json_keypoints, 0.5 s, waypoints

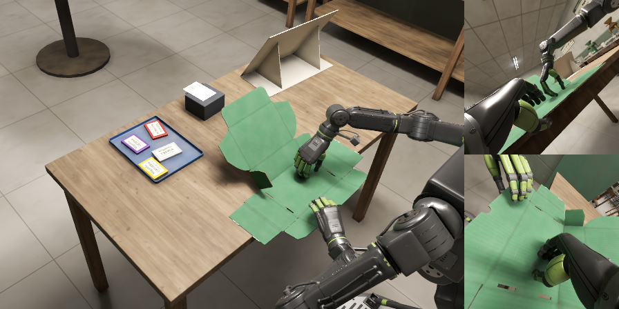R 488 -60 820, -1 -10 -100, 13 99 -10, 30, tips 15 24 125, 21 70 125, 4 69 125, -12 70 121, -28 72 109. L 350 61 827, 68 -43 -60, -51 33 -80, 37, tips 15 -19 125, 21 -71 126, 4 -72 126, -12 -73 122, -28 -74 109. Base. Camera -56 936 1921, 50 -53 -69, -70 -71 5
{"right": {"points": [489.3, -48.0, 939.3, 485.2, -84.7, 822.4, 491.7, -35.0, 817.4], "thumb": [14.9, 24.1, 124.6], "index": [20.9, 69.7, 125.4], "middle": [4.0, 69.2, 125.2], "ring": [-12.3, 70.1, 121.4], "little": [-27.7, 71.5, 109.5]}, "left": {"points": [269.1, 111.9, 899.2, 335.7, 70.2, 804.1, 364.7, 51.5, 849.9], "thumb": [14.7, -19.3, 124.9], "index": [21.3, -71.4, 125.6], "middle": [4.2, -71.7, 125.6], "ring": [-12.4, -72.6, 121.6], "little": [-27.6, -74.4, 109.3]}, "base": [0.0, 0.0, 0.000]}

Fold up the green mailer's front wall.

{"right": {"points": [489.5, -47.1, 934.0, 484.9, -87.2, 817.7, 491.9, -32.9, 811.7], "thumb": [15.1, 24.9, 123.5], "index": [21.3, 77.7, 126.2], "middle": [4.2, 69.1, 124.9], "ring": [-12.2, 70.0, 121.3], "little": [-27.8, 71.5, 109.5]}, "left": {"points": [308.0, 106.2, 963.0, 364.4, 70.3, 860.7, 392.5, 52.0, 893.3], "thumb": [15.4, -24.8, 123.9], "index": [21.2, -71.6, 125.6], "middle": [4.4, -70.7, 124.6], "ring": [-12.4, -72.5, 121.6], "little": [-27.6, -74.3, 109.3]}, "base": [0.3, -0.4, 0.000]}
